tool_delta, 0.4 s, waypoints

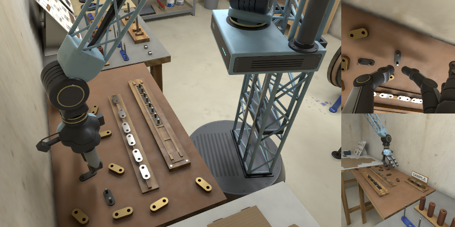R -235 612 472, -4 100 5, -59 -7 80, 18, tips 0 -22 176, 30 124 157, 0 19 178, -30 125 157. Camera 672, 0 67 74, 100 1 0

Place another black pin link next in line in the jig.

R502499532500500500497t500501500i500500500m500500500r500500500
